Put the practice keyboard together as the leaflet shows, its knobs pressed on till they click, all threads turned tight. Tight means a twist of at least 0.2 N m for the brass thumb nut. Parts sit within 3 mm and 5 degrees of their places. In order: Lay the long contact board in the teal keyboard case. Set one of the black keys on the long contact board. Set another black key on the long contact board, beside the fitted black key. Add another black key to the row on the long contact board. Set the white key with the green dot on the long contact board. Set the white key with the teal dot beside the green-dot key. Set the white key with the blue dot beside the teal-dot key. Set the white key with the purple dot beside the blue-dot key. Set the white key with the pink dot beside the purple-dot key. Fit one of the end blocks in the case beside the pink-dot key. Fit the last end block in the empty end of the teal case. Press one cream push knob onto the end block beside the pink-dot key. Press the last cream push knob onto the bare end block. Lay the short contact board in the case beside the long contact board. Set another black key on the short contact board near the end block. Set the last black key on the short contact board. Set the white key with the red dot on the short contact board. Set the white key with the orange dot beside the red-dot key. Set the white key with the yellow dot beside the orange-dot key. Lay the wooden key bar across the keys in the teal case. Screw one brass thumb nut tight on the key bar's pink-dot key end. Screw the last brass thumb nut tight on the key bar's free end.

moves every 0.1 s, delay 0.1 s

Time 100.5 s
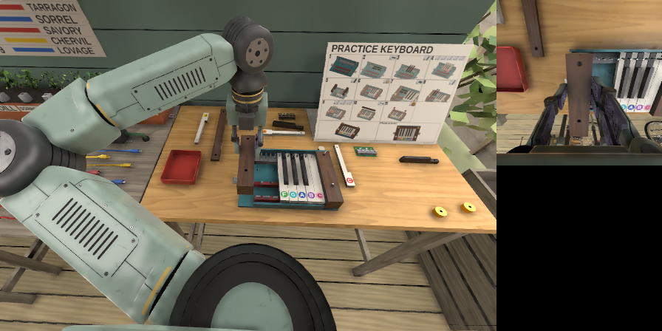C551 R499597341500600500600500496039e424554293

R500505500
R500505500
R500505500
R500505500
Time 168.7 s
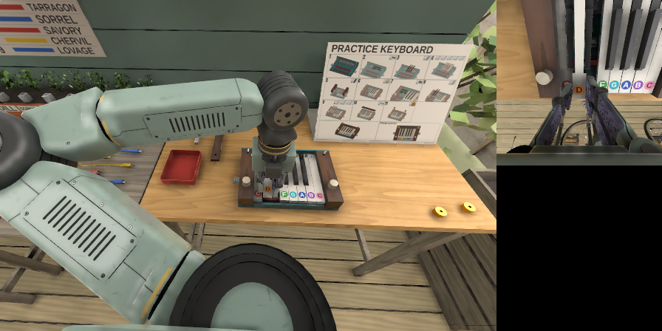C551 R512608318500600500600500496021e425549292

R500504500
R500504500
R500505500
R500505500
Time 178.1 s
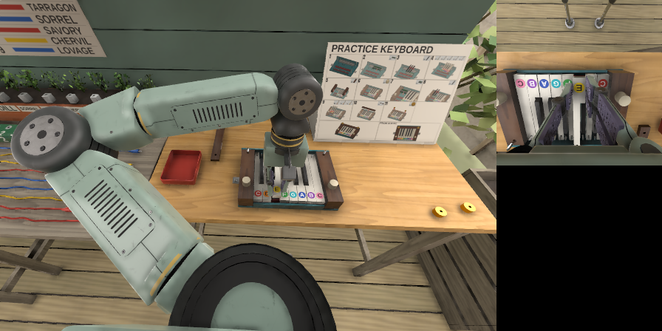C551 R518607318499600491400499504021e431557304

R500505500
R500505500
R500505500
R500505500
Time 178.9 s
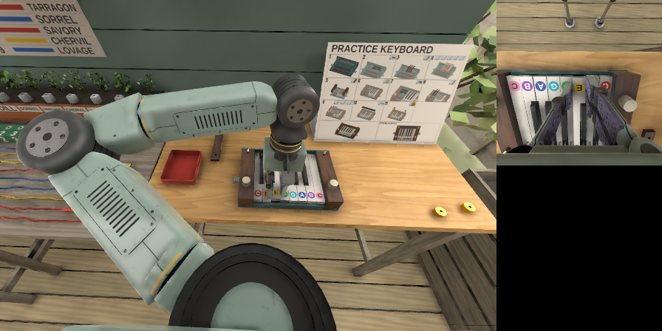C551 R518611319499600491400499504021e431559304

R500501500
hold
hold
R500500500500500500510
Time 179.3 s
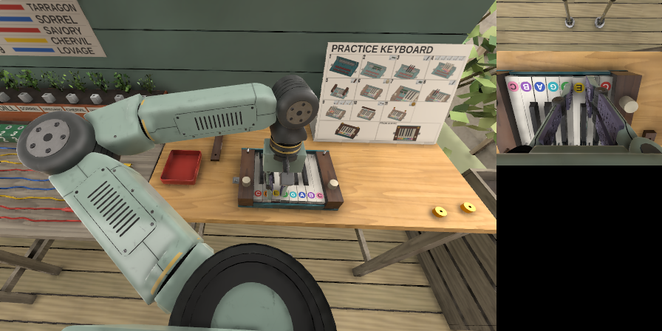C551 R518612319499600491400499504021e430559304

R500500500500500499508
hold
R499500500500500500500
hold
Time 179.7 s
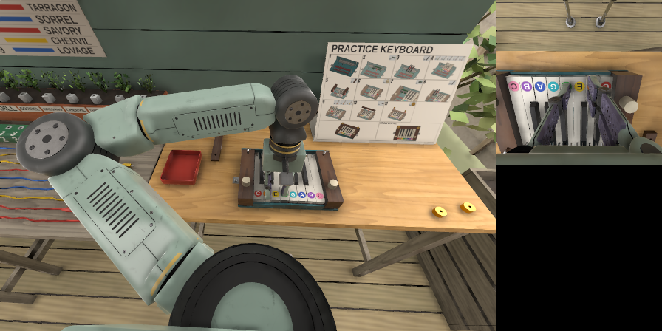C551 R518612319500600491400500504029e430560304

R500500500
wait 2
R500492500
R499484501500500500510
R496477507
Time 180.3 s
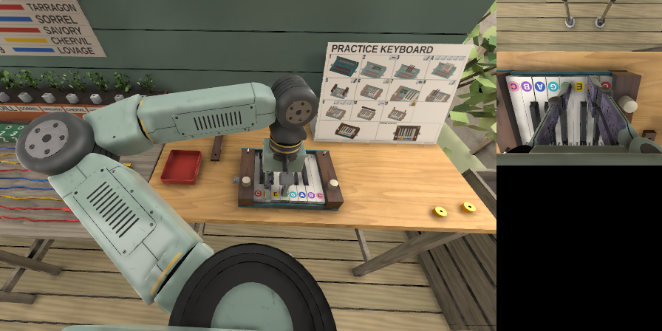C551 R517610318499600491400500504030e430559304

R490476515501500500500
R480483529e493488486
R470493541502500500500e491487481
R463499550502500500500e491496485
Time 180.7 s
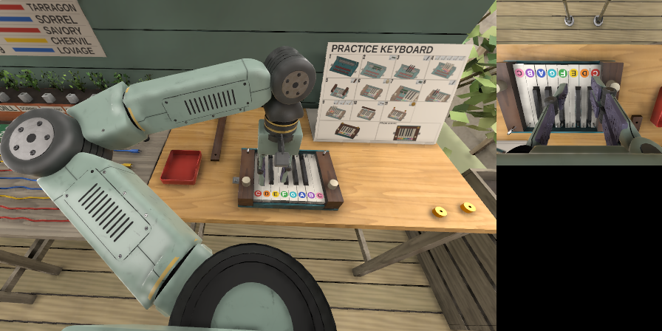C551 R513602325499600492400500504040e429555301

R460500556503500500500e493506492
R459500558503500500500e496507497
R460501557503500500500e500494497
R459502558503500501500e503491501
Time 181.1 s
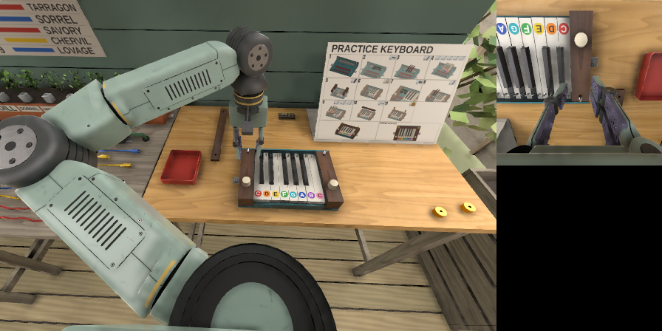C551 R497601347500600494400500504040e426556297

R459504557504501501500e505499507
R462514554504501500500e504509510
R466523548503500500500e504515512
R475524536503500501500
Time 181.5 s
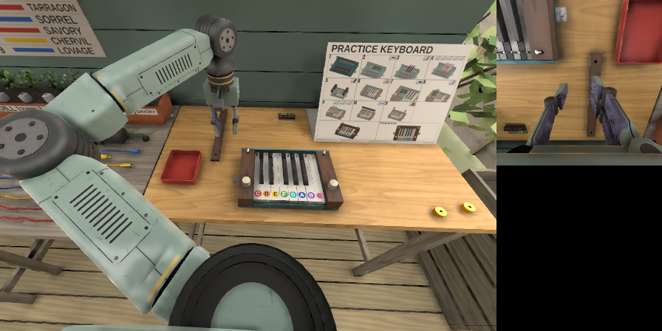C551 R480603370501600498400501505040e428555299

R484519523
R494510510
R499504503
hold
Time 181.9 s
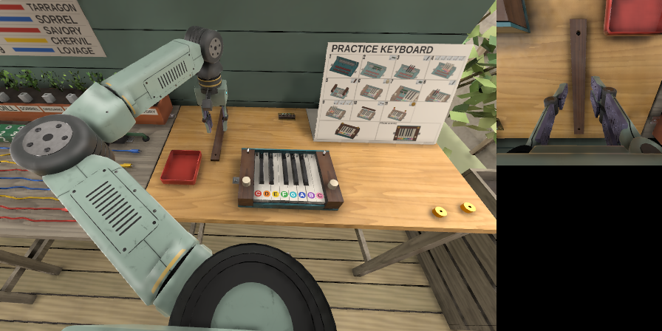C551 R473611381500600500400500505040e429560303

hold
R500504500
R501509500500499500500
R501515500
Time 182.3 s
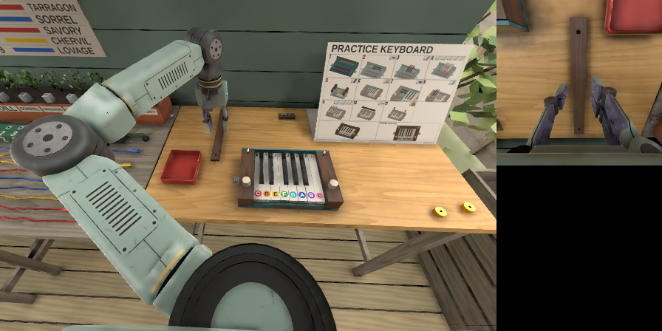C551 R473612381500600500400500505040e429560303

R501517500
R500516500
R500512500
R500507500
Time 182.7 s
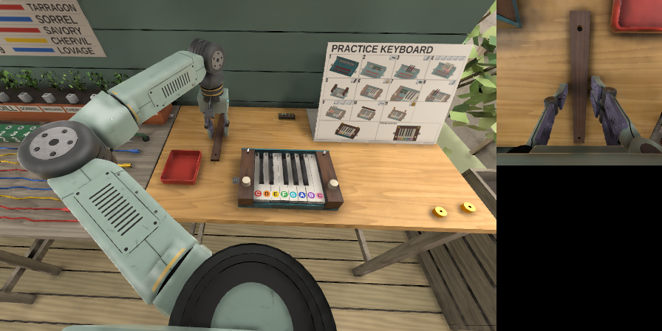C551 R473618381500600500400500504040e428563303

R500504500
hold
hold
R500500500500500500460
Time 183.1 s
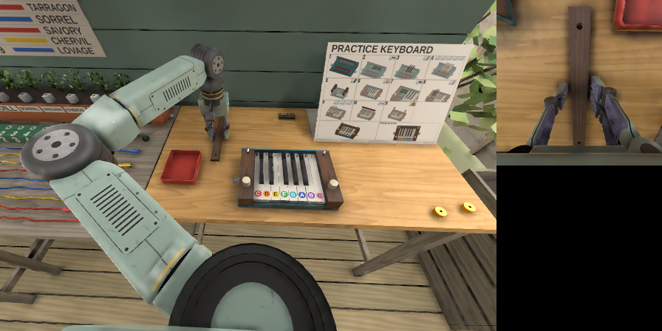C551 R473620381500600500400500504040e428564303

hold
hold
hold
hold
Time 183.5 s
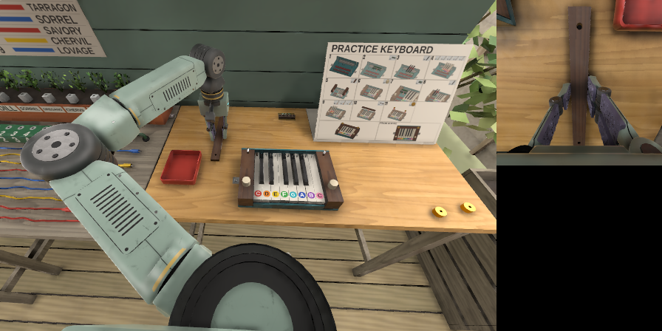C551 R473620381500600500400500504028e428564303

hold
hold
hold
R500492500
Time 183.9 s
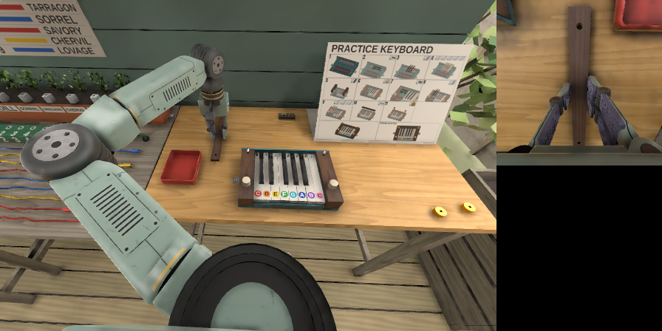C551 R473620381500600500400500504027e428564303

R501483499500499500500
R507470496500495500500
R515461492500489500500
R529462486500479500500
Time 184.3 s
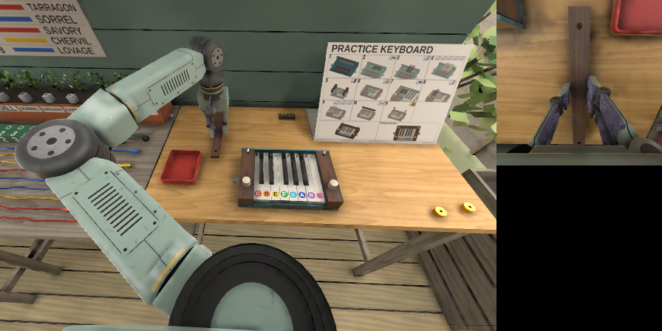C551 R474614380500600500400500501027e429561303

R542471479500469500500
R553483474500461500500
R559494471500457499500
R560499470500455499500
